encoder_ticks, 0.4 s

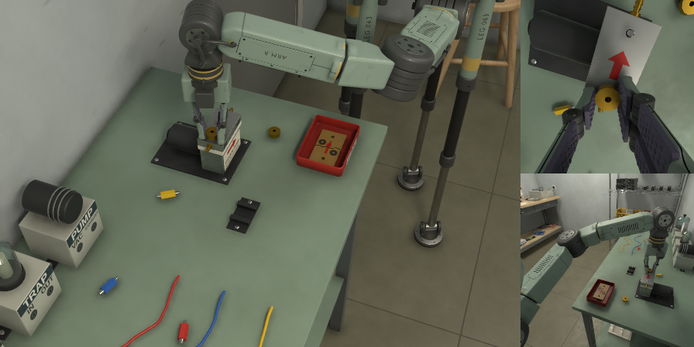R joints 20 106 79 73 78 105 88, 540 -497 115, 0 0 -100, 7 100 0, 24. Torso joints 588. Base. Camera 1483 -397 1057, -66 -1 -75, 1 100 -2
2273,3250,2944,2876,2937,3243,3052,24,588,0,0,2048

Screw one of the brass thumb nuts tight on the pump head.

2273,3249,2943,2876,2938,3244,3080,13,588,0,0,2048
